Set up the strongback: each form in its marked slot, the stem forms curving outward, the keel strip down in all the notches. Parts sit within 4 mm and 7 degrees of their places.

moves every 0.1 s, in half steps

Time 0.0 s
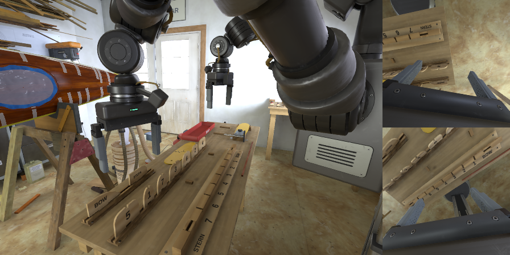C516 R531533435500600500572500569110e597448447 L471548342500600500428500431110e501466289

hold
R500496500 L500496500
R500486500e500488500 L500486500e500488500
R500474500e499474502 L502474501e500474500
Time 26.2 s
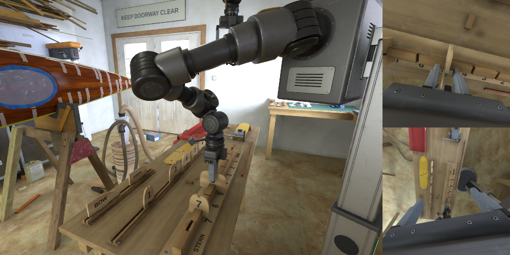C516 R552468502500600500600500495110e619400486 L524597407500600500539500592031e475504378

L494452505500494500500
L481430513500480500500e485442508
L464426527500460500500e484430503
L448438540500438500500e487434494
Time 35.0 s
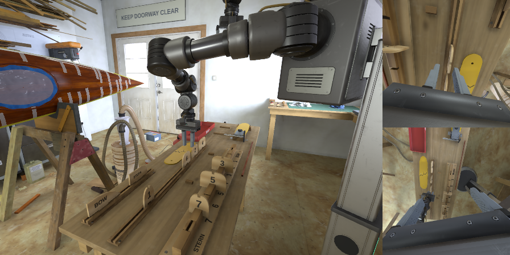C516 R552468502500600500600500495110e619401486 L499589463501600500410501544031e479489413

L480586511501478503500
L497572503
L502552501500500500500
L503526499
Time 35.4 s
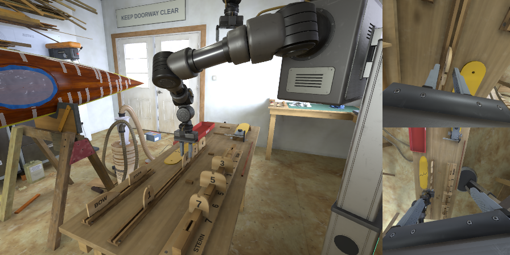C516 R552468502500600500600500495110e619401486 L497603464500600500408501539031e482499415

hold
hold
L500500500
hold
L500500500502500501468
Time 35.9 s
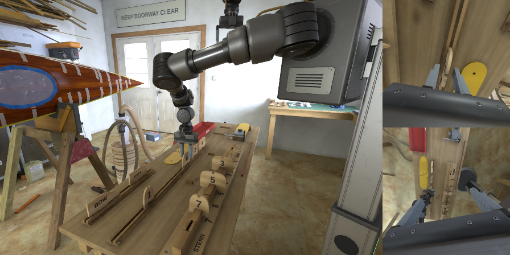C516 R552468502500600500600500495110e619401486 L497603464500600500408500540031e483500415

hold
L500500500500500500500
hold
hold
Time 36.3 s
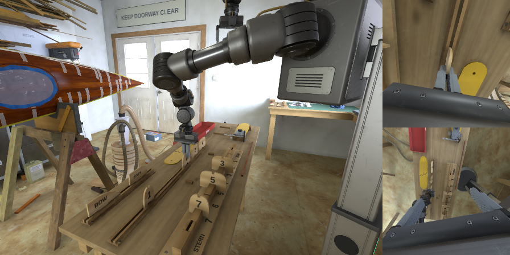C516 R552468502500600500600500495110e619401486 L497603464500600500408500540005e483500415

hold
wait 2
L502488501
L502472501
L502446492500504500500
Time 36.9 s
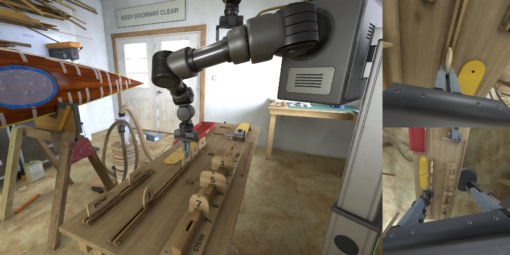C516 R552468502500600500600500495110e619401486 L497599464500600500408500540005e482499415

L505422476500512500500e478444476
L513410452500528500500
L521416421498548499500
L527432393498564499500
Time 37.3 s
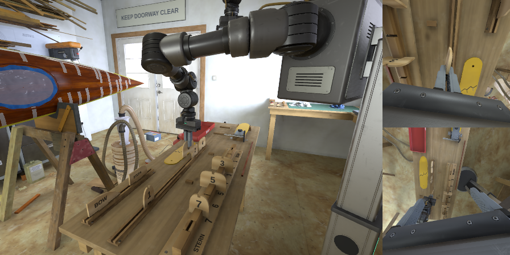C516 R552469502500600500600500495110e619400486 L500582452500600500421499561005e476487406

L531448380498572499500
L534466372498576499500
L534480370498578499500e484484405
L535492368498578499500e489496400
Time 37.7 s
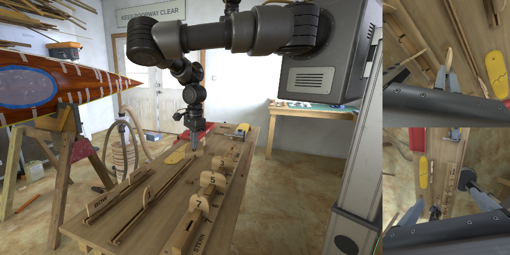C516 R552469502500600500600500495110e619400486 L507576426499600500464499593005e472482387

L535502368498580499500e496506398
L537512369498580499500e502518394
L535526373499576497500e512526388
L531540386500568500500e517532392
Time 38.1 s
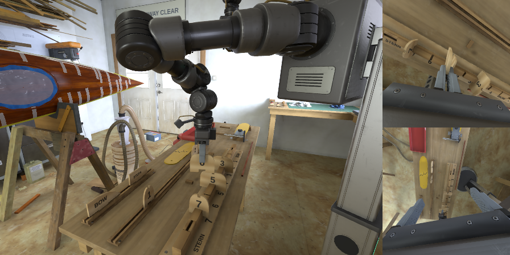C516 R552468502500600500600500495110e619400486 L514579400500600500518500598005e472485365

L524554409500554500500
L517558440500536500500
L507550471500518500500
L502534492
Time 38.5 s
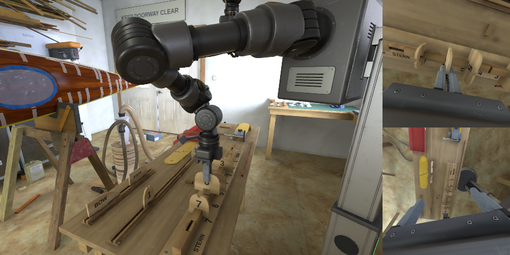C516 R552468502500600500600500495110e619400486 L517590389500600500539500592005e476491352

hold
hold
L499500502
L500500500
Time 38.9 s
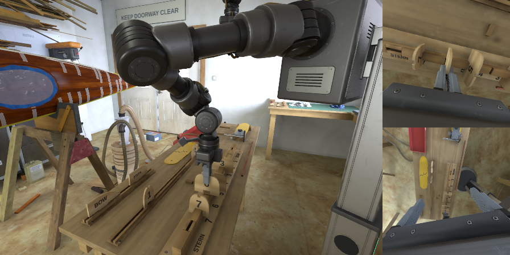C516 R552468502500600500600500495110e619400486 L517591389500600500539500592005e476492351

hold
L500502500
L499504502
L499508502
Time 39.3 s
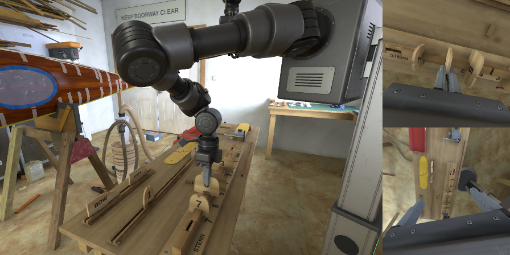C516 R552468502500600500600500495110e619400486 L516592389500600500539500592005e476493351

L502510501
L502510501
L500512500
L500512500
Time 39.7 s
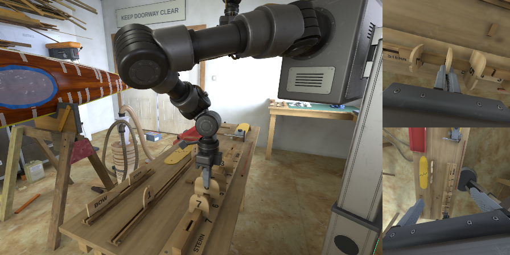C516 R552468502500600500600500495110e619400486 L516594389500600500539500592005e476494352

L500512500
L500512500
L500512500
L500512500
